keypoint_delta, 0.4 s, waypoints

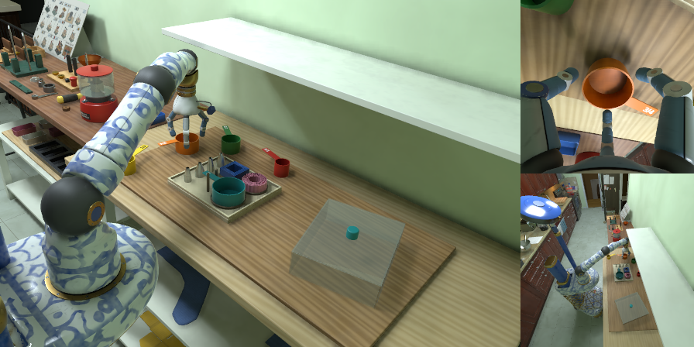R -199 665 1290, 0 100 0, -81 0 -58, 92, tips 0 -54 146, 47 27 147, -47 27 147. Base. Camera 1585, 3 52 85, 100 -6 0

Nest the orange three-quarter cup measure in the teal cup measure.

R499500499476499482528500520t500511500i488493499m512493499
